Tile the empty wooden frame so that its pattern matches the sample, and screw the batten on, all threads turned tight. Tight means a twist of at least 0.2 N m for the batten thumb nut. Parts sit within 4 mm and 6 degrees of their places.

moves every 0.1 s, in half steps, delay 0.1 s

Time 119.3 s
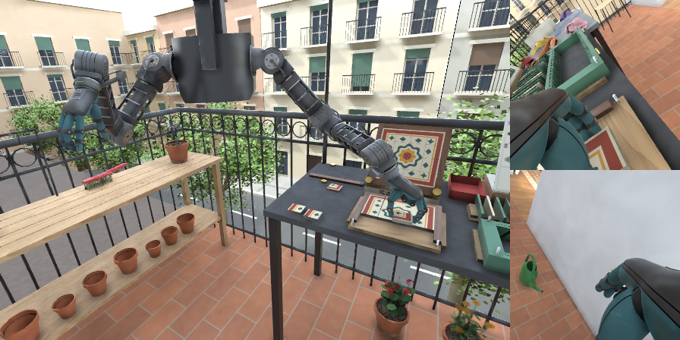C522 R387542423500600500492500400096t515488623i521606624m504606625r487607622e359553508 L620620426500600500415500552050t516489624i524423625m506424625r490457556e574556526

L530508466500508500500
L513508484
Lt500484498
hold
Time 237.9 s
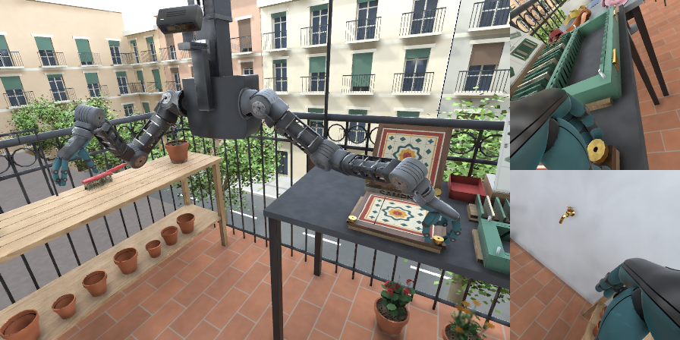C522 R341582461500600500454500411096t515488623i521606624m504606625r487607622e349593551 L630625407499600499400499491034t515478625i523429625m506428626r490459566e567584485

L505496503503442499500t500488500i500511500m500513500
L504496505503480499500t500488500i500512500m500512500
Lt500498498i500498499m500500498
Lt501491496i499498498m500500496r500500498
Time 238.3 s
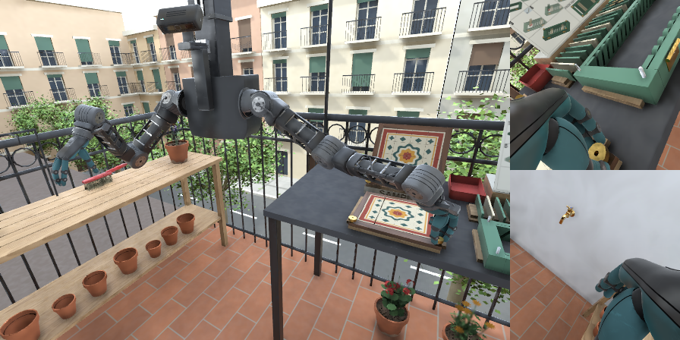C522 R341582461500600500454500411096t515488623i521606624m504606625r487607622e349593551 L631625407500600500410500456020t515472626i524438626m507437627r490459566e567578478

Lt501486495i499501498m499503496r500500497
L500500500500518500500t500492498i499502500m500502499r500500497e500516516
L500500500500560500500t500493498i499503499r500500497
L499500502500600500500t500493498i499504499m500503499r500500497
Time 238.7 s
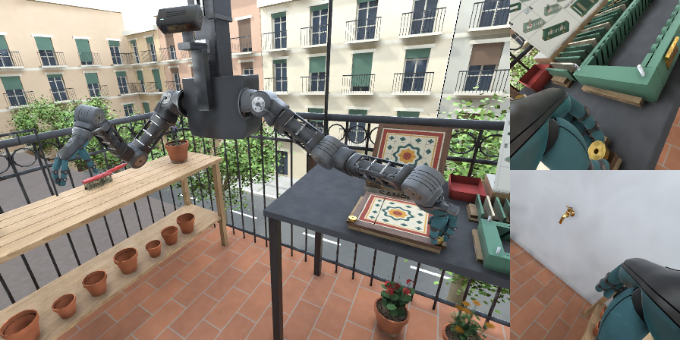C522 R341582461500600500454500411096t515488623i521606624m504606625r487607622e349594551 L630625406499600500406500465020t516470624i523434625m506435625r490459563e568581483

L498500504500620500500t500491498i499505499m500504499r500500497
L498500504499622502500t500491497r500499497
L500500504499616502500t499491497r500499497
L501500503499612502500i499506498m500505498
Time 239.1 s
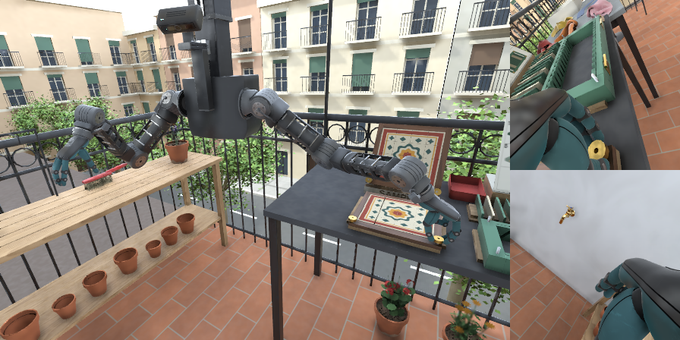C522 R341582461500600500454500411096t515488623i521606624m504606625r487607622e349593551 L630625407500600501410499545019t516468623i523434625m506435625r490459559e572586503

L501500503499606502500t499492498r500499498
L501500503499600502500
L501500503499596502500
L500500500499596502500
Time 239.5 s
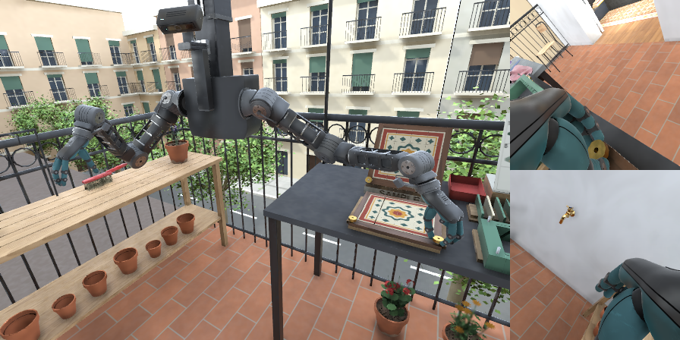C522 R341582461500600500454500411096t515488623i521606624m504606625r487607622e349593551 L630625408500600501463499593019t516468624i523434625m506435625r490458556e577581506

L501500498499594502500t498494498m500505499r500499499
L500498500499542502500t499497499i500503499m500502499r500499500e494492460
L499498502499466502500t501500500i500499500m500499500r500501500e470546502
L498500504500416500500t501501500i500497500m500497500r500501501
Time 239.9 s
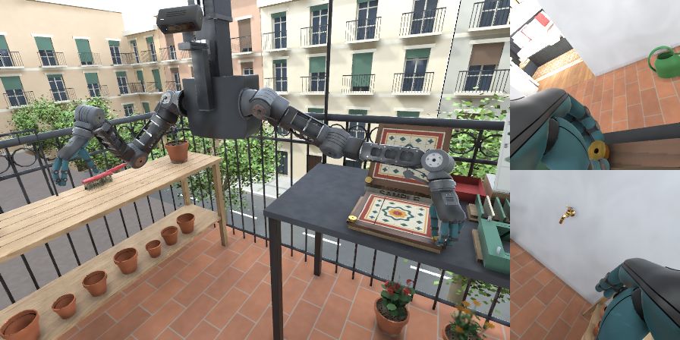C522 R342582461500600500454500411096t515488623i521606624m504606625r487607622e349593551 L630625407500600500505500600020t516469624i524434625m506435625r490457556e576581500

L499498502500400500500t501504500i500495500m500495500e468554530
L500498500501400498500
L499500497500396500500m500498500
L497500496500390500500t499503500i500501500r500501504
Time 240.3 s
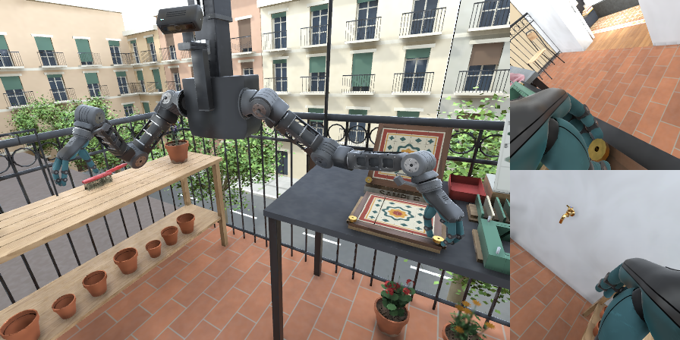C522 R341582461500600500454500411096t515488623i521606624m504606625r487607622e349594551 L630625408499600501441499580029t516473624i524429625m506429625r490458557e570590503

L498502495498384499500t499504500i500501500r500502506
L500500496501380498500r500502506
L502500496501378498500t499502501i500499501r500501505
L504498497501378498500
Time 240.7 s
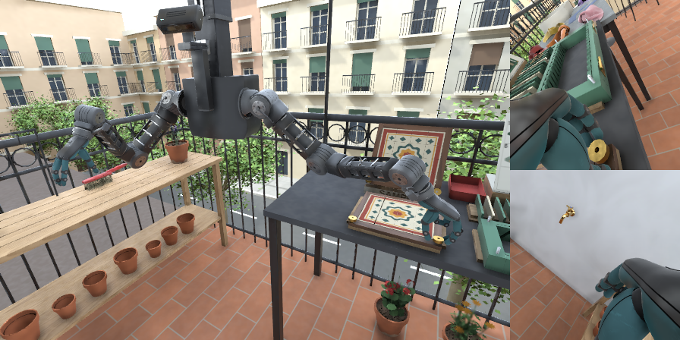C522 R341582461500600500454500411096t515488623i521606624m504606625r487607622e349593551 L630625407499600500401499511032t515477624i524430625m506429625r490460563e563589488

L504498500503400499500t500491500i500509500m501510500r500500502
L504498502503446499500t500487500i500513500m501511501
Lt500489500i500512500m500511500
L500502504t501497498i500499499m499498499
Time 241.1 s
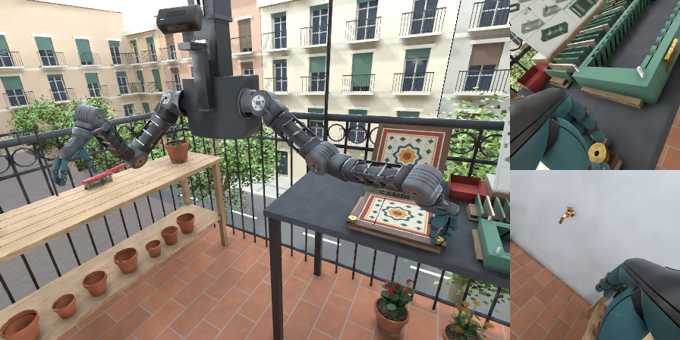C522 R341582461500600500454500411096t515488623i521606624m504606625r487607622e349593551 L630625406500600499410500456020t515472625i524438626m507437626r490460566e561582475

L501502503502500501500t501490496i499499498m499499497r500499498
L499502502t501485495i499501498m500502497r500500497
L501500503502520501500i499504498r500500497
L499500502500566500500i499506499m500505499r500500497
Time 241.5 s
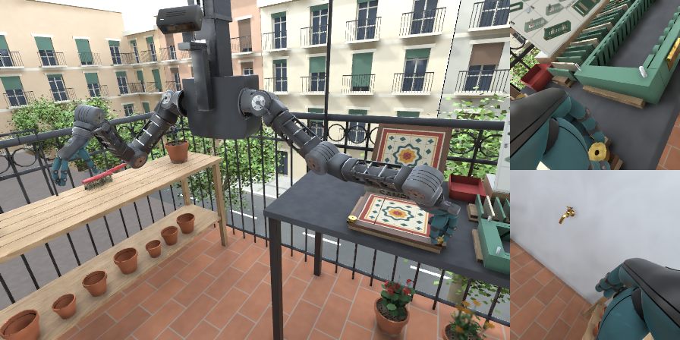C522 R341582461500600500454500411096t515488623i521606624m504606625r487607622e349594551 L630625407500600500410500457019t516470624i524436625m506436624r490460563e561583476

L498502504500604500500t500487497r500500497e524550604
L500500504502622501500m500506498r500500497
L500500504502624501500t499488497i499507498r500499497
L500500504499620502500
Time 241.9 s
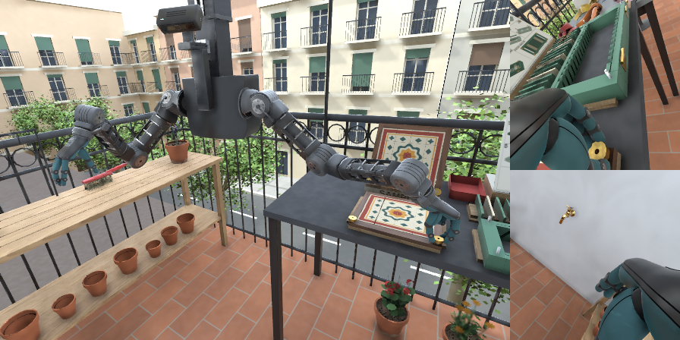C522 R341582461500600500454500411096t515488623i521606624m504606625r487607622e349593551 L630625407500600501404500526019t516470624i524436625m506436625r490460559e566591496

L502500505499616502500
L502500505499610502500r500499498
L502500505499606502500
L503500504499602502500
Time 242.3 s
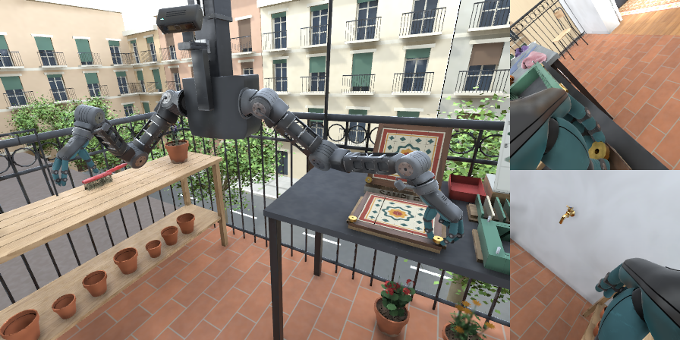C522 R341582461500600500454500411096t515488623i521606624m504606625r487607622e349593551 L630625407500600501459499591019t516469624i524436625m506435625r490458557e572587503

L502502501500602500500
L500500500500584500500t499492498i499505499m500505499r500499500
L499500502499514502500t500498500i500501500m500501500r500499500e492506482
L501500503499440502500t500501500i500498500m500498500r500501500e465556518
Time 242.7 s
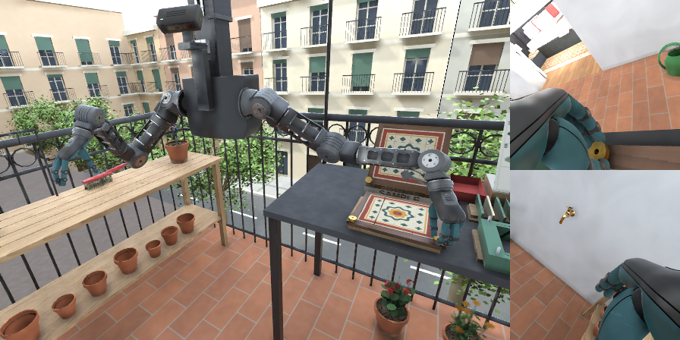C522 R341582461500600500454500411096t515488623i521606624m504606625r487607622e349593551 L630625407500600501510499599020t516470624i524436626m507435625r490457556e575580497

L500500504500402500500t500502500i500496500m500496500r500501500
L501500503501396498500t500506500i500494500m500495500r500501501e462550520
L500500500499394497500t500507500i499494500m500495500r500501505
L499498497498390499500m500497500r500501505
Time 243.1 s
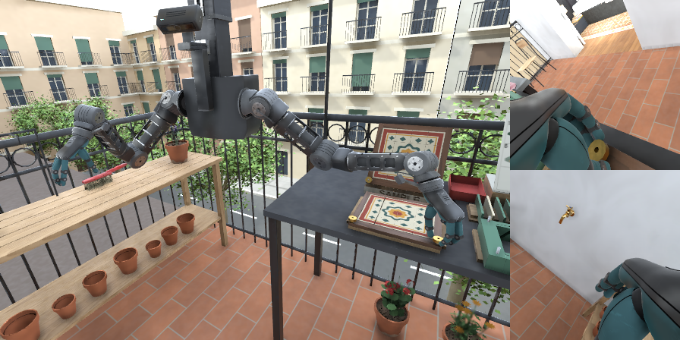C522 R341582461500600500454500411096t515488623i521606624m504606625r487607622e349593551 L630625408499600501447499585029t516474625i524430626m507430625r490458557e567592501

L497500496500386500500t499502500i500499500m499500500r500501506
L500500496501382498500i500501500m500501500r500501505
L503498495501378498500m500501500
L505496496501378498500r500500502
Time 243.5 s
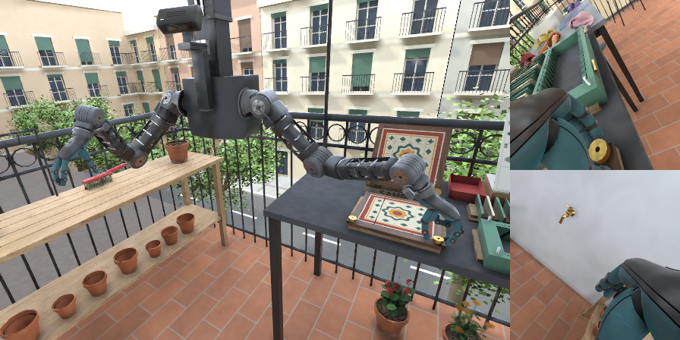C522 R341582461500600500454500411096t515488623i521606624m504606625r487607622e349593551 L630625407499600500402499519034t515478625i524428626m506428625r490460565e560592488

L506496497501386498500t500493500i500507500m500506500
L504496500503426499500t500487500i500513500m500512500
Lt500488500i500512500m500512500
Lt501497499i500500499m500499499
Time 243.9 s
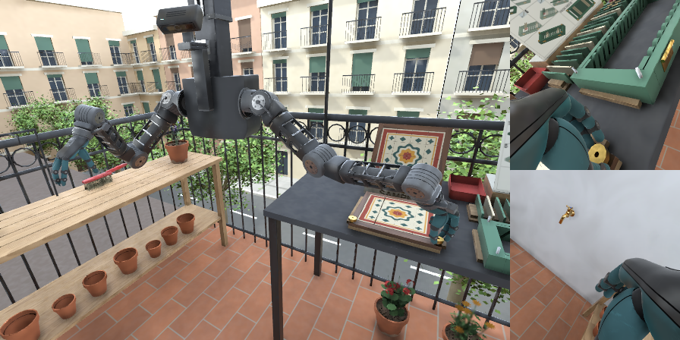C522 R341582461500600500454500411096t515488623i521606624m504606625r487607622e349593551 L631624406500600500410500456021t514472625i524437626m506436626r490460566e558583473

Lt502491496i499498498m500499497r500500498
Lt501485495i499501498m499501498r500500497
L502500501500508500500i499504499m500503499r500500497
L500498500500550500500i499507499m500505499r500500497
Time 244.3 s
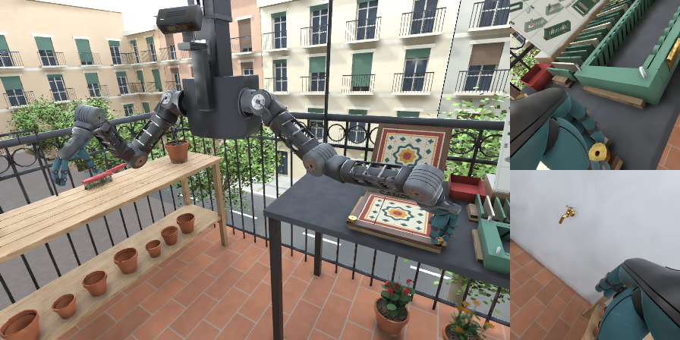C522 R341582461500600500454500411096t515488623i521606624m504606625r487607622e349594551 L630625406499600500410500457020t515471624i524436625m506435624r490460563e558583473

L498500499500594500500t501487496m500505498r500500497e515556590
L497500501500620500500m500506498r500500497
L497498501500626500500i499507498r500499497
L499498502499626502500t500488497r500499497
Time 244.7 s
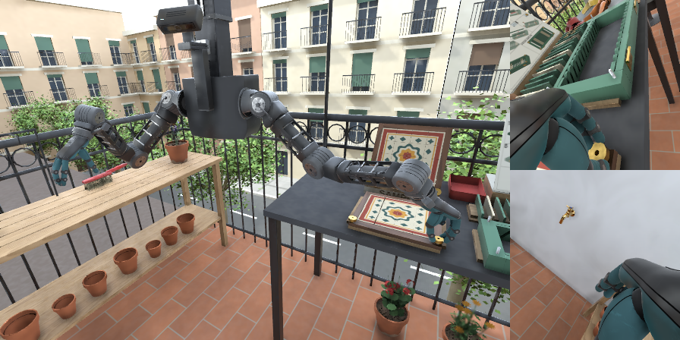C522 R341582461500600500454500411096t515488623i521606624m504606625r487607622e349593551 L630625407500600501402500520019t516470624i524436625m506436624r490460560e562593492

L499498502499622502500t499488497
L502498501499616502500
L502498501499610502500r500499499
L502498501499606502500
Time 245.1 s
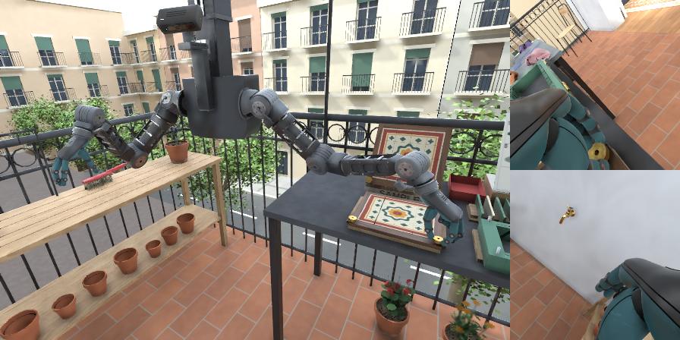C522 R341582461500600500454500411096t515488623i521606624m504606625r487607622e349593551 L630624407500600501449499586019t515470624i524436625m506436624r490459557e569589500

L503498499499606502500
L504496497497586501500t499491498i499505499m500504499r500499499
L503496499497514501500t500497500i500501500m500501500r499500500e495498484
L500498500498442499500t500501500i500499500m500498500r500501500
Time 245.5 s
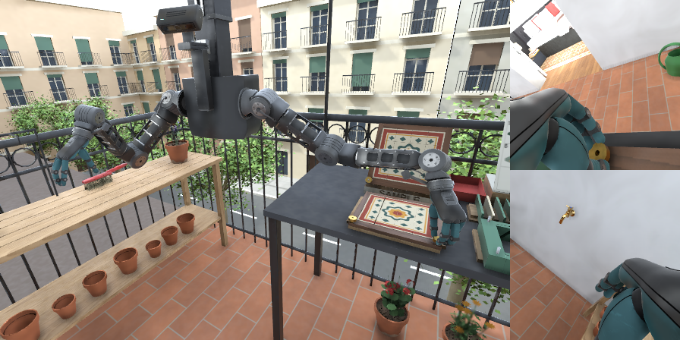C522 R341582461500600500454500411096t515488623i521606624m504606625r487607622e349593551 L630624407500600501509499600020t516471625i524436625m506436624r490457556e574581495

L497500501500402500500t499502499i500497500m500496500r500501501e456566531
L497500501500394500500t500505499i500494500m500494500
L497500496498390499500t500506500i500493500m500493501r500501505
L498500495498386499500i500496500m500496501r500501505
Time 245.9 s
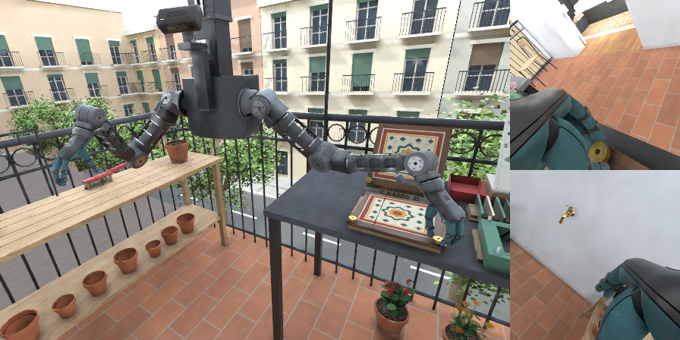C522 R341582461500600500454500411096t515488623i521606624m504606625r487607622e349593551 L630624407499600501438499578031t515476624i524430626m506430625r490459558e565593499

L497500496500382500500m500499500r500501506
L499500497501378498500r500500505
L504498497501376498500
L506498497501376498500
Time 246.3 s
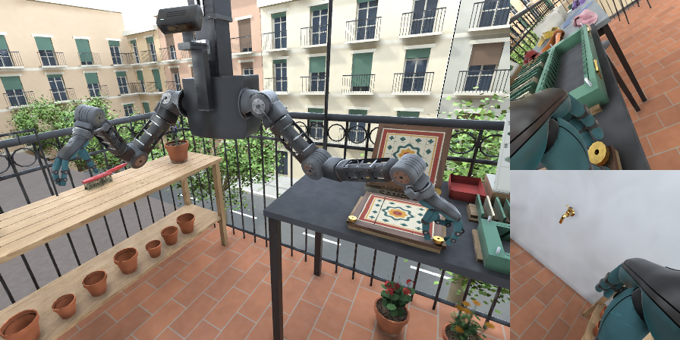C522 R341582461500600500454500411096t515488623i521606624m504606625r487607622e349593551 L630625406499600500401499515035t515478625i524428626m506429625r490460565e558592485

L507498499503392499500
L504498502503436499500
hold
hold
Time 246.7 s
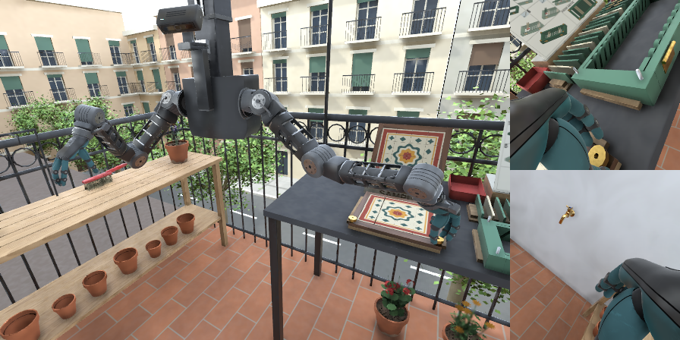C522 R341582461500600500454500411096t515488623i521606624m504606625r487607622e349593551 L631624406500600500410500456035t515478625i524428626m506429625r490459566e557583471

hold
hold
hold
hold
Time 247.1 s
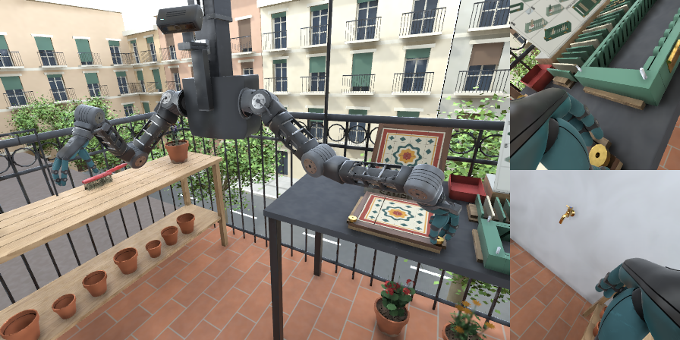C522 R341582461500600500454500411096t515488623i521606624m504606625r487607622e349593551 L631624406500600500410500456035t515478625i524428626m506429625r490459566e557583471

L501502498
hold
hold
hold
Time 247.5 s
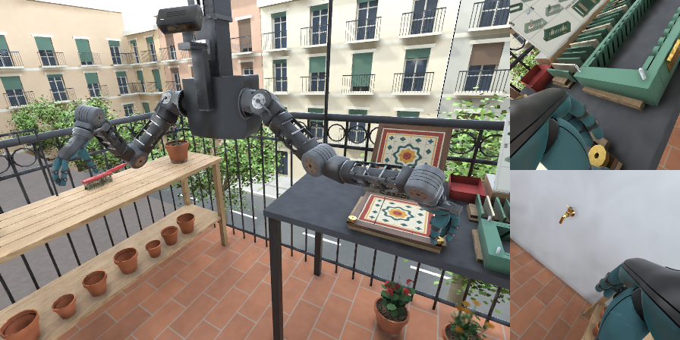C522 R341582461500600500454500411096t515488623i521606624m504606625r487607622e349593551 L631624406500600500410500456035t515478625i524428626m506429625r490459566e557582471

L496504503t500497500i500503500m500502501
L494506503500508500500t500487500i500513500m500511501
L492506502500546500500i500513500m500512500
L495504502499590502500t500498499i499503499m500502499e510562587
